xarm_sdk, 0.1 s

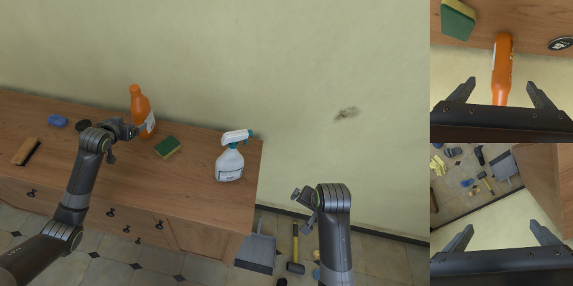R 549 -412 116, 28 -11 -95, 38 93 0, 110. L 700 259 164, 83 3 -56, -3 100 0, 100. Camera 214 -156 826, 58 11 -81, 22 -97 3
right.set_servo_cartesian([549.1, -412.4, 116.5, 180.0, 17.6, 157.8])
right.set_gripper_position(850)
left.set_servo_cartesian([700.1, 259.2, 163.6, 179.7, 55.9, -178.4])
left.set_gripper_position(771)

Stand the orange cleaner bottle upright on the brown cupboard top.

right.set_servo_cartesian([549.2, -412.3, 116.5, 180.0, 17.6, 157.9])
left.set_servo_cartesian([700.1, 259.2, 163.8, 179.7, 55.9, -178.4])
